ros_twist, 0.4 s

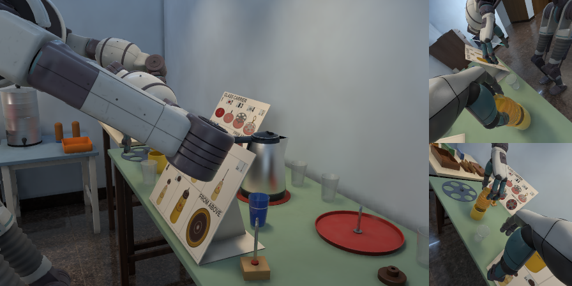R 380 163 189, 1 0 -100, 80 60 1, 102, tips 21 -3 153, 30 119 155, 6 119 155. L 462 403 188, 0 0 -100, -1 100 0, 46, tips 22 -23 153, 30 -89 155, 6 -90 155. Base. Camera 274 -1059 534, 27 92 -27, 96 -28 2

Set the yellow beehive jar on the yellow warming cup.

right_twist: {linear: {x: 0.000, y: 0.000, z: 0.000}, angular: {x: 0.00, y: 0.00, z: 0.00}}
right_gripper: {position: 0.102}
right_thumb: {thumb_x: 0.000, thumb_y: 0.000, thumb_z: 0.000}
right_index: {index_x: 0.000, index_y: 0.000, index_z: 0.000}
right_middle: {middle_x: 0.000, middle_y: 0.000, middle_z: 0.000}
left_twist: {linear: {x: -0.001, y: -0.002, z: -0.009}, angular: {x: 0.00, y: 0.00, z: 0.00}}
left_gripper: {position: 0.031}
left_thumb: {thumb_x: 0.000, thumb_y: 0.000, thumb_z: 0.000}
left_index: {index_x: 0.000, index_y: 0.000, index_z: 0.000}
left_middle: {middle_x: 0.000, middle_y: 0.000, middle_z: 0.000}
cmd_vel: {linear: {x: 0.000, y: 0.000}, angular: {z: 0.000}}
